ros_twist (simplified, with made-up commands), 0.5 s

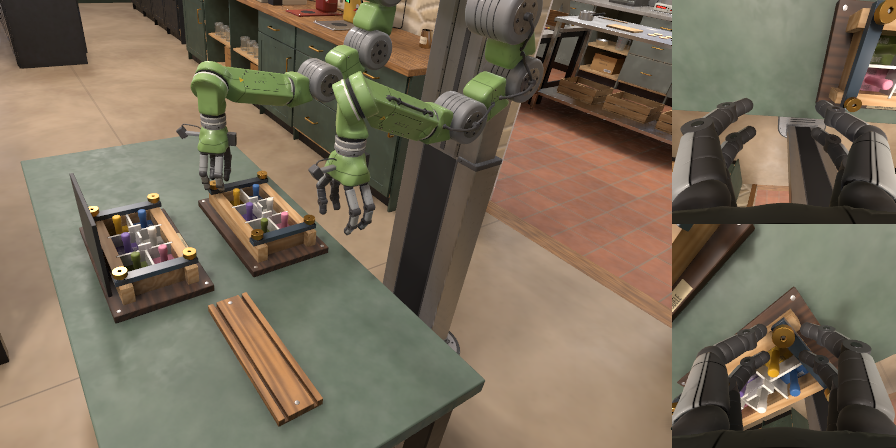R 561 -178 94, 0 0 -100, -60 -80 0, 36, tips 18 -26 147, 18 26 147, -18 26 147, -18 -26 147. L 440 199 167, 0 0 -100, 3 -100 0, 69, tips 18 43 147, 18 -43 146, -18 -42 146, -18 42 147. Base. Camera 964 850 697, -51 -66 -55, -82 57 9

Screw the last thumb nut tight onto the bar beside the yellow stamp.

right_twist: {linear: {x: -0.019, y: -0.018, z: -0.011}, angular: {x: 0.00, y: 0.00, z: 1.76}}
right_gripper: {position: 0.036}
right_thumb: {thumb_x: 0.000, thumb_y: 0.005, thumb_z: 0.001}
right_index: {index_x: 0.000, index_y: -0.002, index_z: 0.000}
right_middle: {middle_x: 0.000, middle_y: -0.002, middle_z: 0.000}
right_ring: {ring_x: 0.000, ring_y: 0.002, ring_z: 0.000}
left_twist: {linear: {x: 0.000, y: 0.000, z: 0.000}, angular: {x: 0.00, y: 0.00, z: 0.00}}
left_gripper: {position: 0.070}
left_thumb: {thumb_x: 0.000, thumb_y: 0.000, thumb_z: 0.000}
left_index: {index_x: 0.000, index_y: 0.000, index_z: 0.000}
left_middle: {middle_x: 0.000, middle_y: 0.000, middle_z: 0.000}
left_ring: {ring_x: 0.000, ring_y: 0.000, ring_z: 0.000}
cmd_vel: {linear: {x: 0.000, y: 0.000}, angular: {z: 0.000}}
